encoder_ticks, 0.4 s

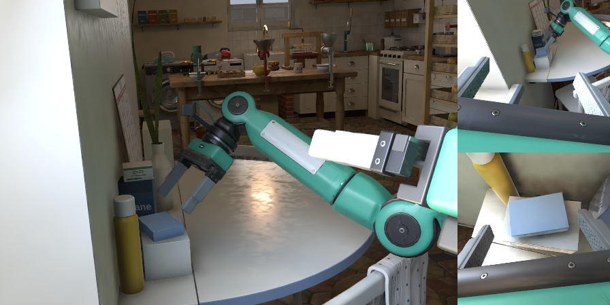R joints 29 15 37 89 33 -94 130, 656 -538 916, 68 25 -69, 34 -94 0, 110. L joints 22 25 -21 127 79 -53 130, 505 30 1113, 31 -95 -7, -88 -25 -41, 110. Torso joints 660. Camera 676 389 1222, -13 -96 -23, -99 15 -5
2374,2223,2468,3061,2426,983,3528,110,2302,2335,1814,3494,2948,1443,3528,110,660

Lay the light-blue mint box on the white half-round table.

2383,2220,2460,3028,2418,1005,3521,110,2302,2335,1814,3494,2948,1443,3528,110,659
